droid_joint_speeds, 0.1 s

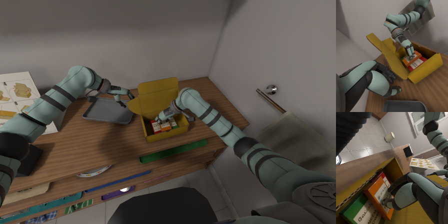R joints 39 27 -28 97 92 -93 -32, 475 -64 912, 28 5 -96, -14 99 1, 19, tips 13 23 105, 17 54 105, 3 56 106. L joints 62 41 -42 76 121 -83 -15, 543 101 997, -8 -13 -99, -25 96 -11, 17, tips 13 -25 105, 18 -55 105, 4 -54 106. Torso joints 292. Base. Head -10 45. Camera 110 -14 1417, 64 -13 -76, -18 -98 1

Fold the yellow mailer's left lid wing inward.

[0.00, 0.00, 0.00, 0.00, 0.00, 0.00, 0.00, 0.71, 0.000, 0.000, 0.000, 0.000, 0.000, 0.000, 0.000, 0.000, 0.000, 0.00, 0.00, 0.00, 0.00, 0.00, 0.00, 0.00, 0.79, 0.000, 0.000, 0.000, 0.000, 0.000, 0.000, 0.000, 0.000, 0.000, 0.000, 0.000, 0.000, 0.00, 0.00, 0.00]
